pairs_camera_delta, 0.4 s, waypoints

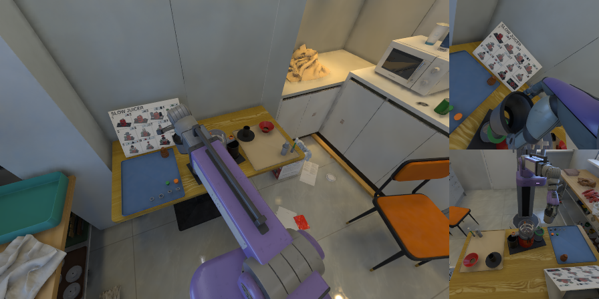R -197 -62 857, 8 63 77, -40 -69 60, 82, tips 15 0 122, 23 98 121, 6 96 123, -8 28 64, -17 31 56. Base. Head -20 49. Camera 1672, 0 -66 -75

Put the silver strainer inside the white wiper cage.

position x=+136 y=-71 z=+56 rotation rx=+0.3 ry=+11.5 rz=+13.0 grip=-15 thumb thumb_x=+1 thumb_y=+21 thumb_z=+0 index index_x=-1 index_y=-8 index_z=+2 middle middle_x=+0 middle_y=-13 middle_z=+0 ring ring_x=+0 ring_y=+0 ring_z=-2 little little_x=+1 little_y=+0 little_z=+1 | base forward=+0 left=+0 turn_left=+0.0
